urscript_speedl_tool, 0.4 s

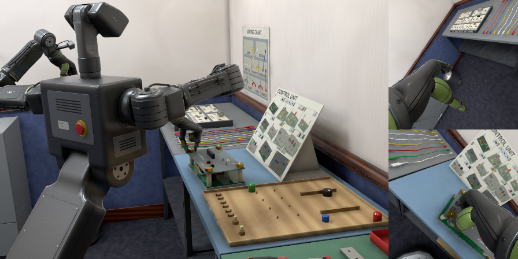R -35 497 1647, 0 100 1, 90 0 43, 9, tips 13 29 124, 15 62 126, 7 45 62, -10 43 56, -22 42 51. L -535 258 1852, 0 100 -1, -31 -1 -95, 96, tips 15 12 123, 21 -106 124, 4 -106 125, -13 -107 122, -28 -104 102. Base. Camera 579, -1 25 97, 100 5 0

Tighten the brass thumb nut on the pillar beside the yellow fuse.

speedl(in_tool([0.001, 0.001, 0.000, -0.01, -0.01, 0.16]), a=5) # right
rq_move(255) # right
set_thumb([0.002, -0.005, 0.001]) # right
set_index([0.000, 0.003, 0.000]) # right
set_middle([0.000, 0.000, 0.000]) # right
set_ring([0.000, 0.000, 0.000]) # right
set_little([0.000, 0.000, 0.000]) # right
speedl(in_tool([0.000, 0.000, 0.000, 0.00, 0.00, 0.00]), a=5) # left
rq_move(0) # left
set_thumb([0.000, 0.000, 0.000]) # left
set_index([0.000, 0.000, 0.000]) # left
set_middle([0.000, 0.000, 0.000]) # left
set_ring([0.000, 0.000, 0.000]) # left
set_little([0.000, 0.000, 0.000]) # left
set_base([0.000, 0.000, 0.000])
